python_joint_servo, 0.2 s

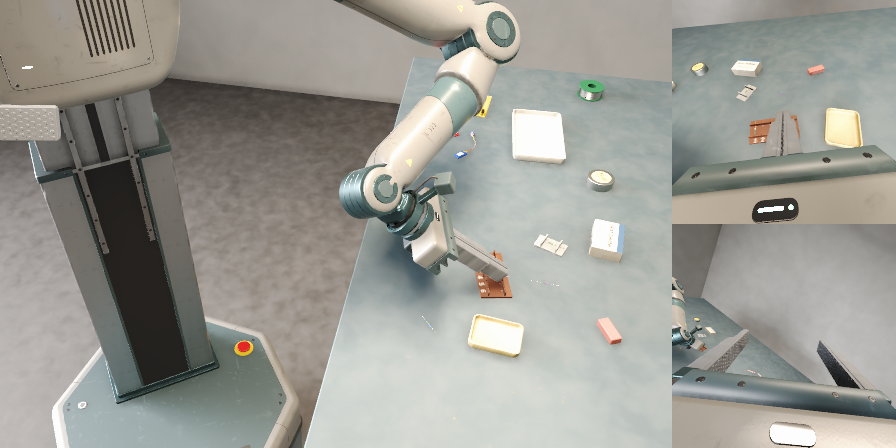R joints 51 25 -9 118 -92 70 -32, 604 -72 562, 33 94 -7, 88 -28 39, 128. L joints 24 61 -67 125 4 -110 -54, 429 508 39, 32 72 -62, 91 -41 0, 1. Torso joints 839. Camera 1009 -31 806, -68 31 -67, 42 91 -1
right.servo_j([0.891, 0.438, -0.164, 2.056, -1.607, 1.230, -0.558])
right.gripper.move(0.128)
left.servo_j([0.419, 1.067, -1.175, 2.189, 0.065, -1.927, -0.946])
left.gripper.move(0.001)
torso.move(0.839)

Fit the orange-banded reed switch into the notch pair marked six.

right.servo_j([0.891, 0.438, -0.164, 2.058, -1.607, 1.230, -0.556])
left.servo_j([0.430, 1.035, -1.178, 2.148, 0.058, -1.918, -0.957])
